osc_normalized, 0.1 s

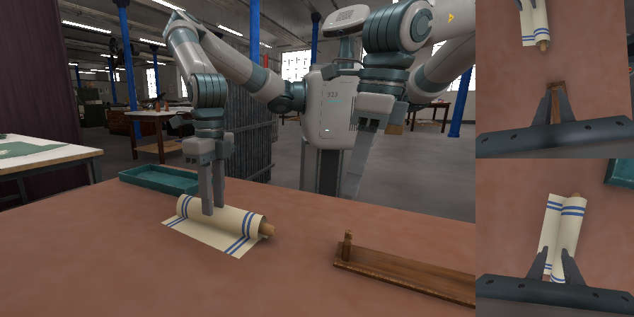R 566 -413 67, -1 0 -100, -92 39 1, 34. L 631 -134 150, -5 -13 -99, -92 40 0, 16. Base. Camera 1059 -285 310, -96 -13 -25, -13 99 -2

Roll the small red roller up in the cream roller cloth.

[0.031, -0.012, -0.001, 0.000, 0.000, 0.000, 0.47, 0.000, 0.000, 0.000, 0.000, 0.000, 0.000, 0.75, 0.000, 0.000, 0.000]
